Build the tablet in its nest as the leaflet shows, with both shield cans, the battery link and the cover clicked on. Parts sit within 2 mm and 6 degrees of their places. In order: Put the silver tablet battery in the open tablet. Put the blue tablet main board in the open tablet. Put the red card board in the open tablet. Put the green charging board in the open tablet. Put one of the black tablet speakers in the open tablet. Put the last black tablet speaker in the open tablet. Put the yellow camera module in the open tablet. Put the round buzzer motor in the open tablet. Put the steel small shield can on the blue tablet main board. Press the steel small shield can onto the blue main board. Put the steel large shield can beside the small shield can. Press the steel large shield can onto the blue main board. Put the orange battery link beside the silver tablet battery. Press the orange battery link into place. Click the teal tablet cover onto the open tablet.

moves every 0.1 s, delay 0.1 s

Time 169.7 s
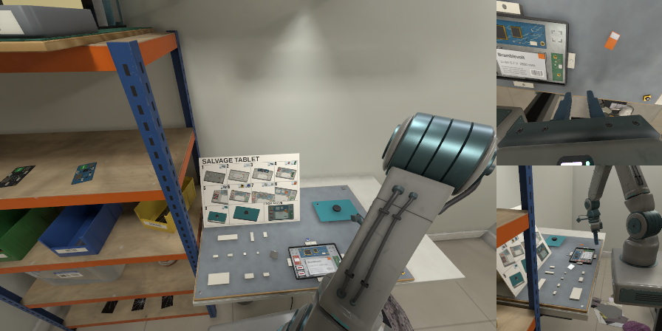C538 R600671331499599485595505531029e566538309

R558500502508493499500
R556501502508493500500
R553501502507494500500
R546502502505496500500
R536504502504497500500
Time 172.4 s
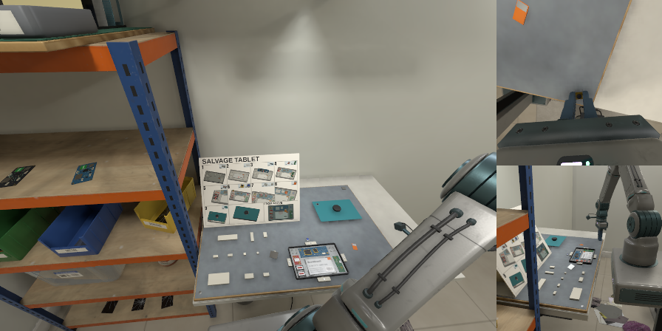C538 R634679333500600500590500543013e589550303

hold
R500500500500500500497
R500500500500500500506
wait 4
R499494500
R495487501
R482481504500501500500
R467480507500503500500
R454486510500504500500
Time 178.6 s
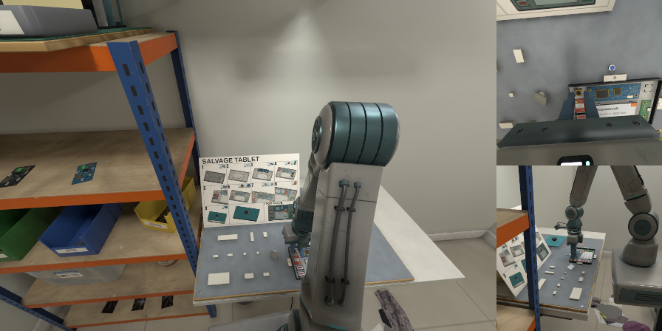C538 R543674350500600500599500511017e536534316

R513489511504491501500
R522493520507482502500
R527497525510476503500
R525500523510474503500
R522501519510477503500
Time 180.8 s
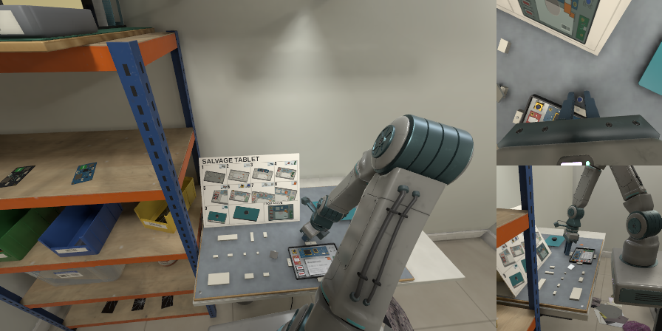C538 R557678365488598517582500557018e564541317

hold
hold
R500500500500500500491
hold
hold
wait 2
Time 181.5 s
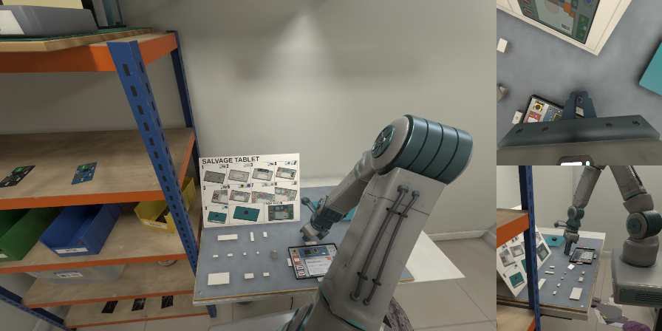C538 R557678365488598517582500557011e564541317

hold
R500494500
R502488499500498500500
R509483494500489500500
R517483489500479500500
R522487487500471500500
R522493487500467500500
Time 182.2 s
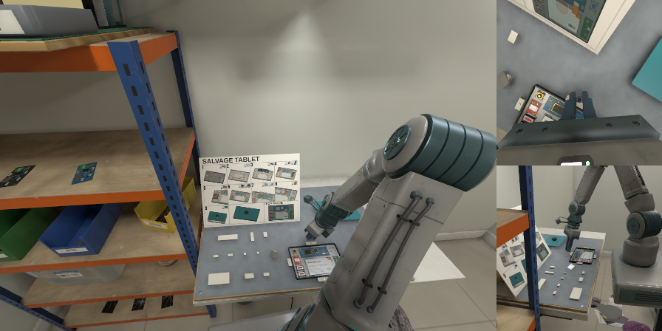C538 R561672362485598515570500572011e568539308

R521498487499465500500
R521500487500466500500
R520502487500467500500
R519503487500469500500
R517505489500474500500
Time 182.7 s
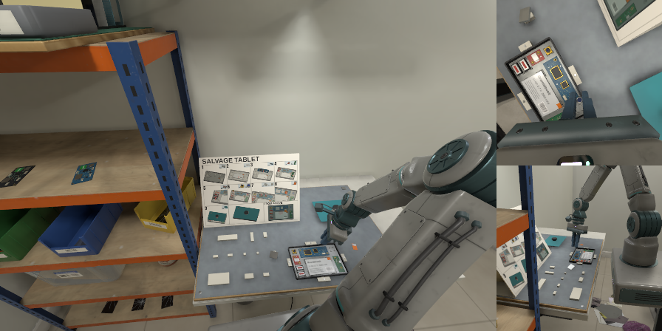C538 R572671355479598503513500599011e580543302

R515507491500480499500
R510508494500486499500
R505508496500491500500
R502505498500496500500
hold
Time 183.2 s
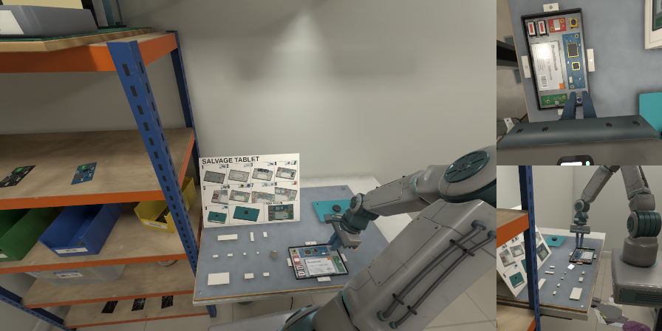C538 R577675352479598498490500600011e585546301

hold
hold
hold
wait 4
R499503501
R499505501
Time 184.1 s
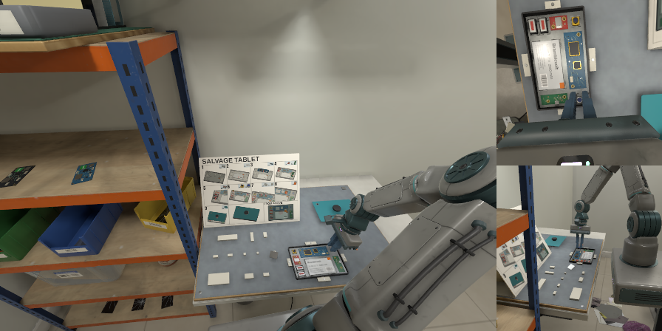C538 R577675352479598498490500600011e585546302

R499506501
R500505501
R500504501
R500503501
R500502500
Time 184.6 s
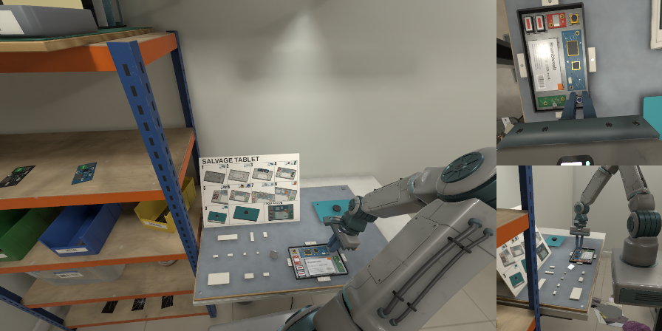C538 R577677353479598498490500600011e586548303

hold
hold
R500500500500499500504
hold
hold
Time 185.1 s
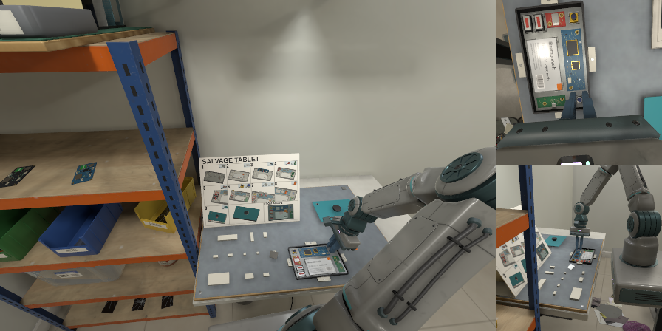C538 R577678353479598498489500599015e586548303

hold
R500499500
R500493500
R500488500
R500489499
hold
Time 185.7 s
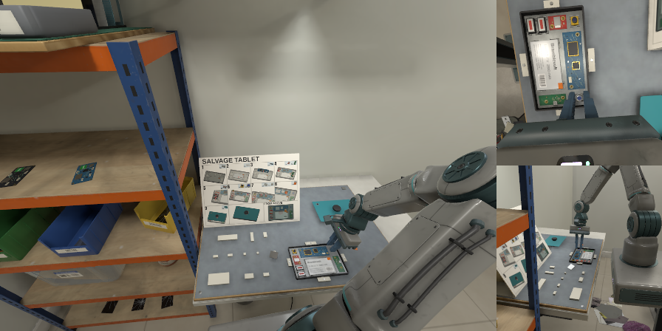C538 R577674353480598498489500599015e585546302

hold
hold
R500493501
R502487505500501500519
R509483518500501497500
R517485532500501495500
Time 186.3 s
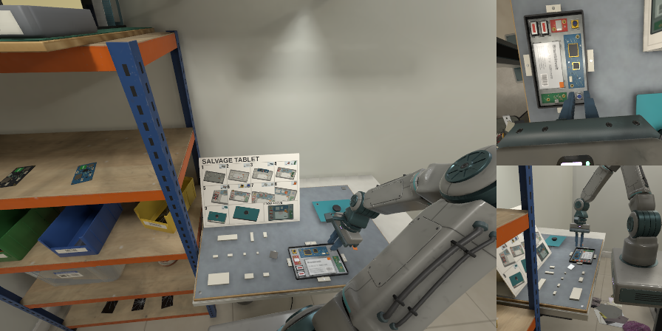C538 R577671354480598498490500600034e583545301

R524490545500501492500
R527496549501502490500
R527499551501503487500
R527500551501503486500
R527500552501503485500
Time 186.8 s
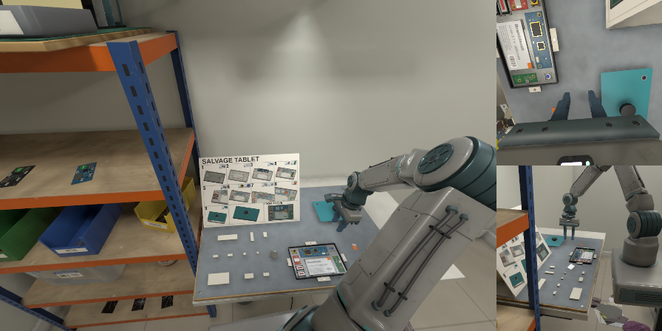C538 R591667379498600499494500600034e580550315

R528500552501503484500
R528500552501503483500
R527500551501503483500
R528500551501503483500
R528500551500503484500
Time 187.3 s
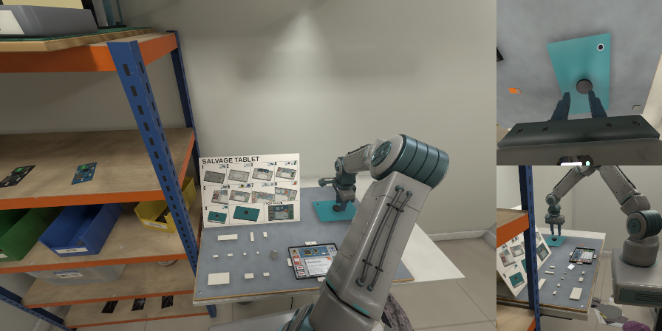C538 R603667403522597500498500600034e573561334

R528500551500503484500
R528501551500503485500
R527502550500503486500
R526505547500502488500
R522509540500501491500
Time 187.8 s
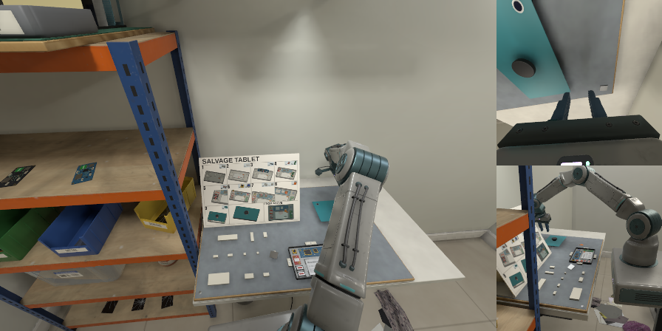C538 R616668428545589498504501600034e567584353

R517512530500501493500
R510513517
R505512508500500497500
hold
hold
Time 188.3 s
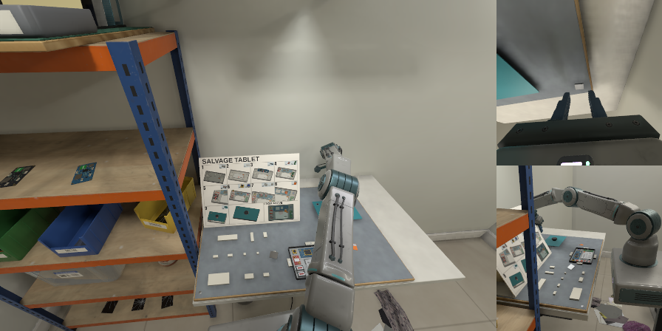C538 R622673439553585497505501600034e565603359

hold
hold
hold
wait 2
R504506500500500500494
R507511500
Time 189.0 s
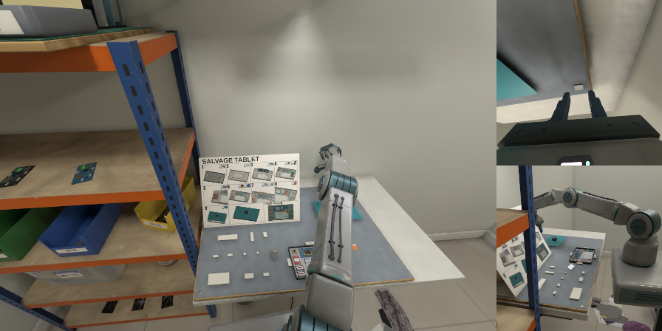C538 R622673439553585497505500600032e565603359

R508513499500499500500
R506509499
R503507499
R501506500
R500503501
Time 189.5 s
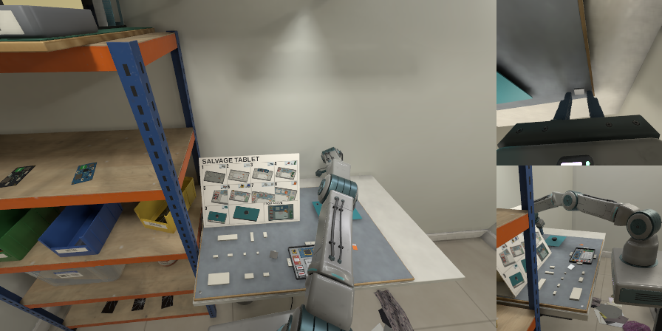C538 R625678439553585498504500600028e567607359

hold
hold
R500501500
R500500500500500500487
hold
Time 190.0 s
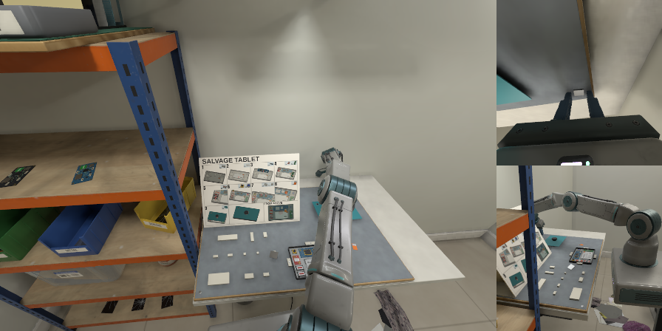C538 R625678439553585498504500600018e567607359

hold
hold
R500500500500500500496
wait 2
R499493500
R498485497500501500500
R492475487500505500500
R485472473500509501500e499446487
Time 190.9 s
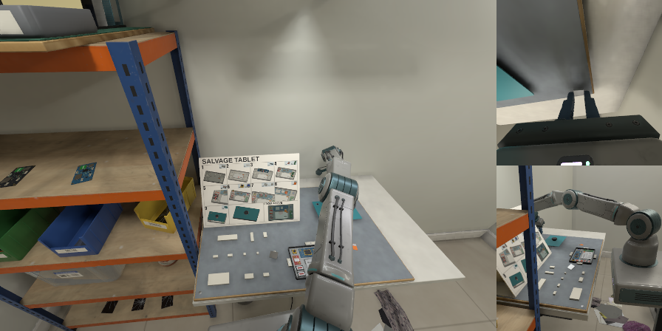C538 R624674437553585496507500600018e566601358

R477478460500514501500e496439482
R473488451500517500500
R471497448500521500500
R470499448499523500500
R470501448499524501500
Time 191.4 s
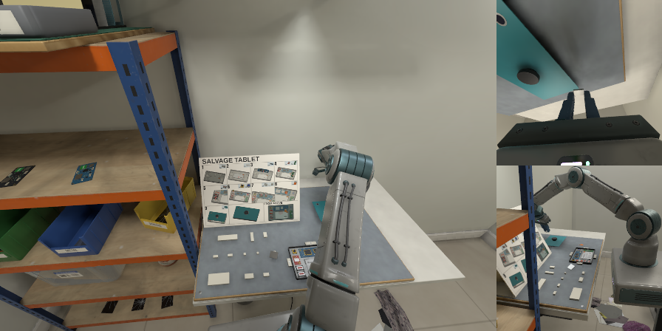C538 R611667414550585482536499593018e562575350

R470501448499525501500
R469500448500526501500
R468500449500527500500
R467500451500527500500
R465501452499527501500
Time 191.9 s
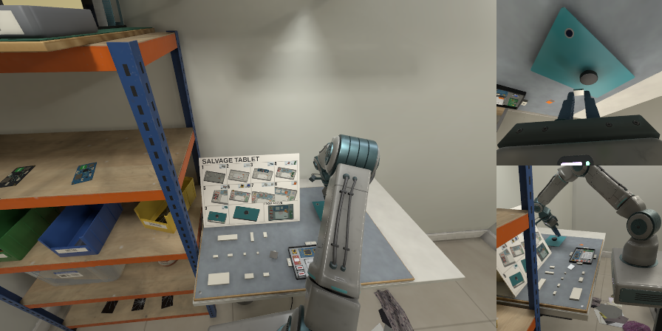C538 R596667388537585463572499570018e557562344

R463500453499527501500
R461501454499526501500
R460500456500524500500
R459501457500523501500
R459502458500521501500
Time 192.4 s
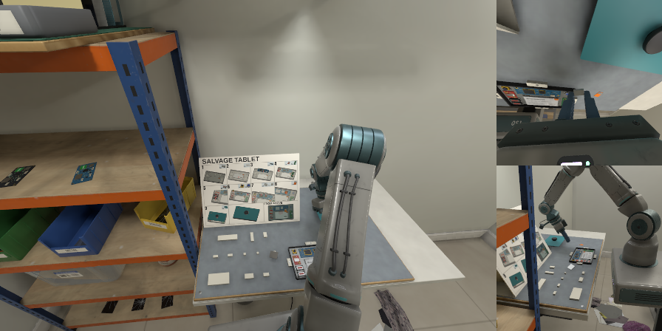C538 R577667365518585451594499534018e552552337

R462505460499518501500e496486487
R468509467499514500500
R476513475500511500500
R485514486500507501500
R493512494500504501500
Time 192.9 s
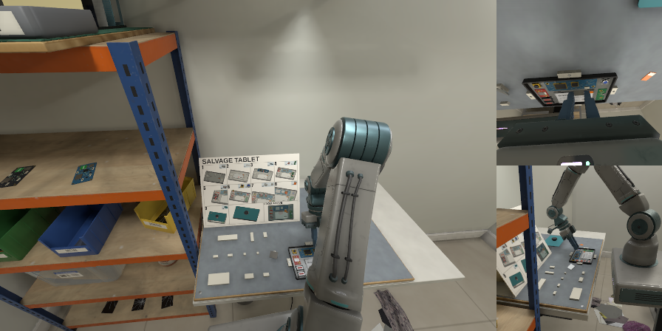C538 R563672350506585447599500512018e550549333

R498507499
hold
R500500500
hold
hold
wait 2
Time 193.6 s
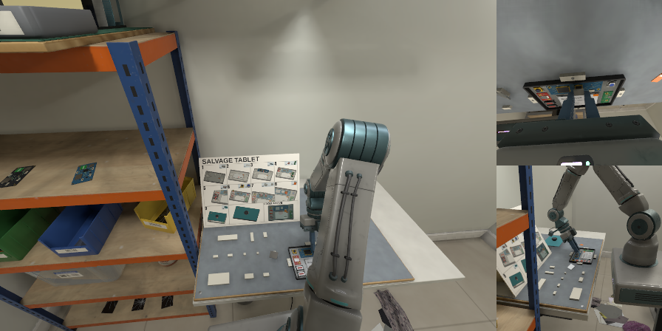C538 R562674350505585447599500510018e550550334

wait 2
R500502499
R500505498
R500506498
R500505499
R500504499
R500503500
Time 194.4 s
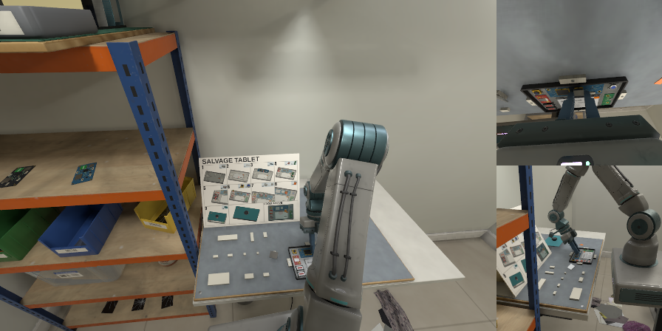C538 R563676349505585447599500510018e551551336

R500502500
hold
hold
R500500500500500500510
R500500500500500500503
R500499500
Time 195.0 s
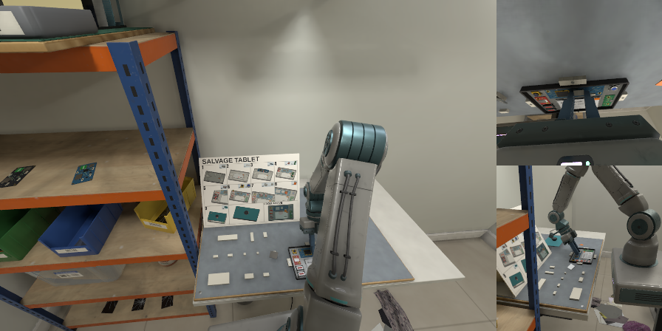C538 R563677349505585447599500510027e551551336

R500497500
R500494500502500500500
R500493502509500500500
R500494504517500501487
R499498504526500503500
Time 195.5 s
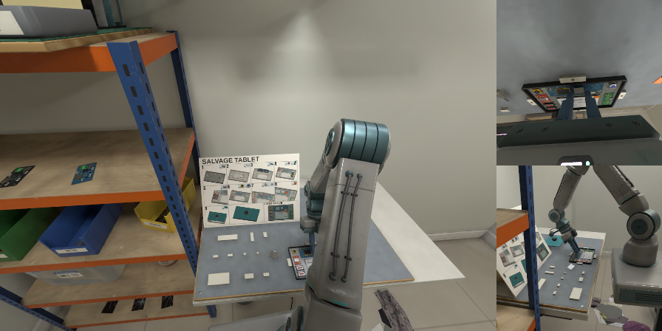C538 R562675350505589454599500510008e550546330

R499502502532500504500
R500503501531500503500
R501502501524500502500
R500501502514500501500
hold
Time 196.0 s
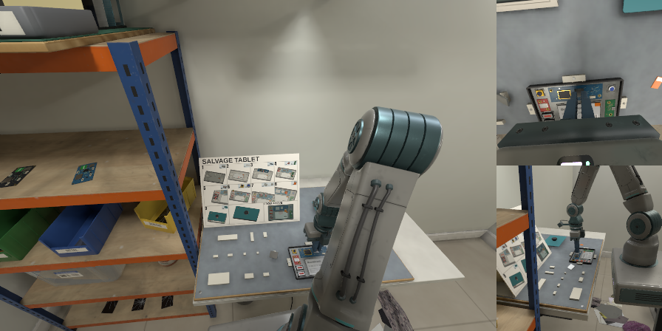C538 R562675351500600498599500510007e553537315

hold
R500500500
hold
hold
hold
R500503500
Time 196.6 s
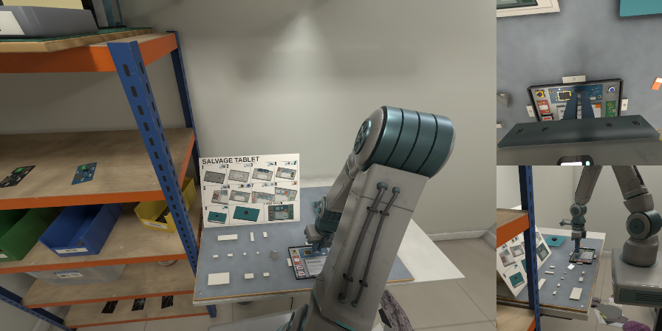C538 R562675351500600500599500510007e553537315

R501505500
R501506500
R500505500
R499505500
R499505500
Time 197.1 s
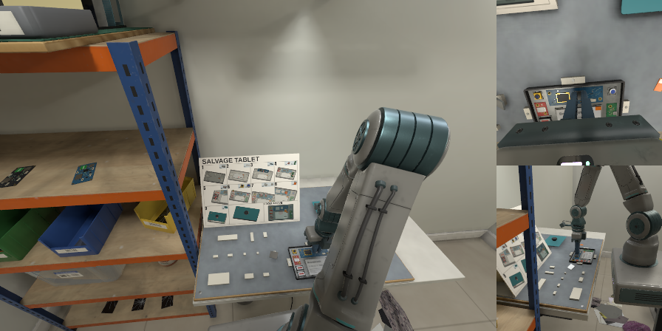C538 R562678351500600500599500510007e554538317

R500507500
R500510500
R500513500
R500515500
hold
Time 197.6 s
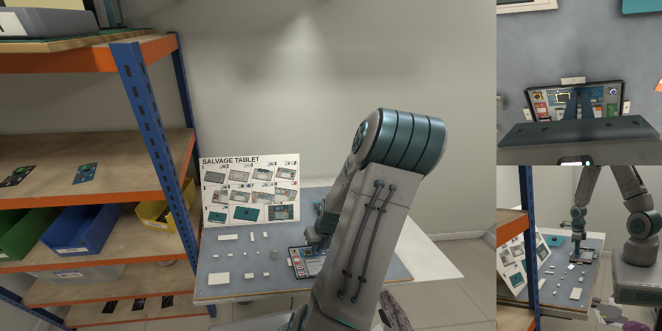C538 R563678352500600500599500510007e554538318

hold
R500508500
R500501500
R498494500
R494487499500498500532
R479483497496489497500
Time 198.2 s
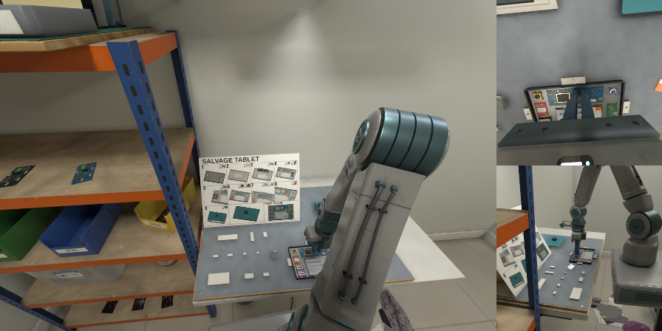C538 R562676351500600500599500510007e553537315

R465485496492478493500
R456491497489470490500
R458496496489466488500
R461499495490465487500
R462500495492466486500
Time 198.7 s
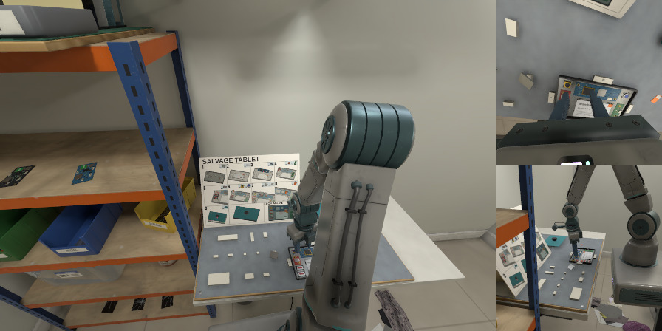C538 R545671349517598489585491552039e533535317

R462501496494466485500e460505507
R462501496496467485500e460506505
R464501496498472486500
R467501496500478489500
R475502497500485493500
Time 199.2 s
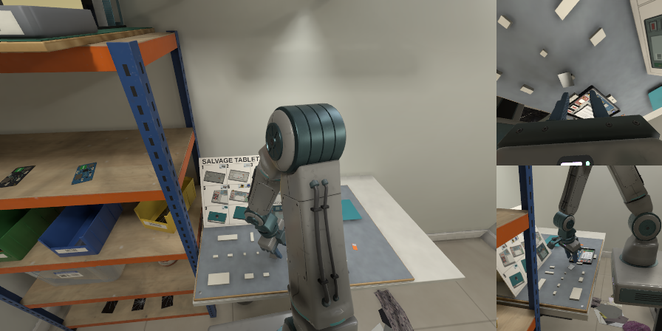C538 R527671346545589499542480589039e514537318

R484503498500491496500
R493502500
R498501500500499500500
R500500500
hold
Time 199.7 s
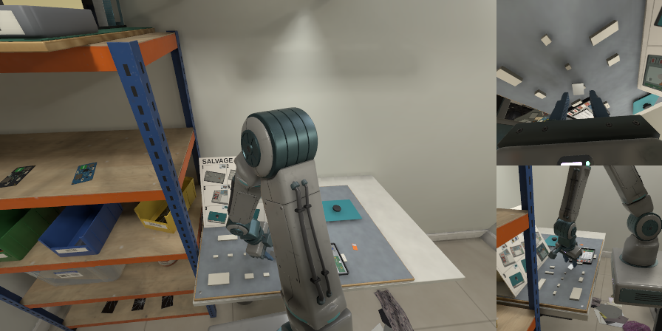C538 R521672346549587505530478593039e510538319

hold
hold
hold
R504505500500500500494
R507509499500500499500
R508511499
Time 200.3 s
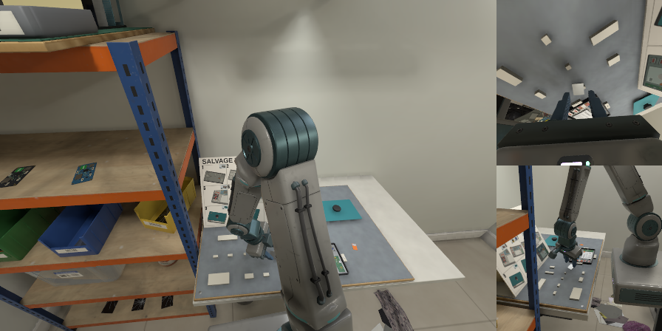C538 R522673346549587505530478593033e509539320

R506509499
R504506500
R502504500
hold
hold
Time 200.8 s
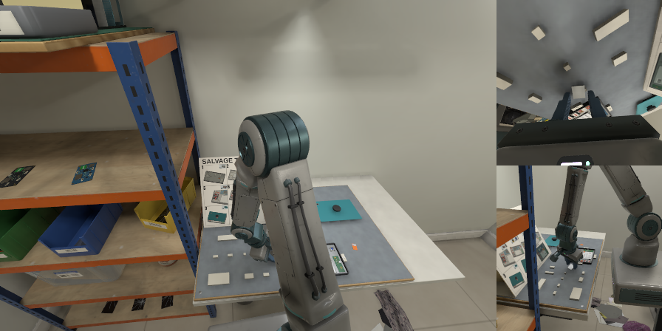C538 R524677346550586505530478593033e508541323

hold
R500500500500500500487
hold
hold
hold
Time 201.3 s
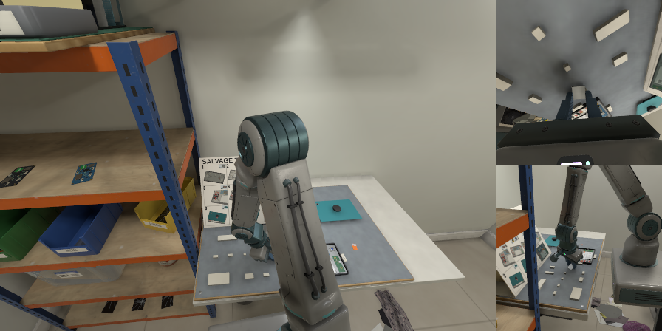C538 R524677346550586505530478593023e508541323

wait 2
R501494500
R504488501500499501500
R517485507499495503500
R532487513497490507500
R544493517494485511500
R549497516492481513500
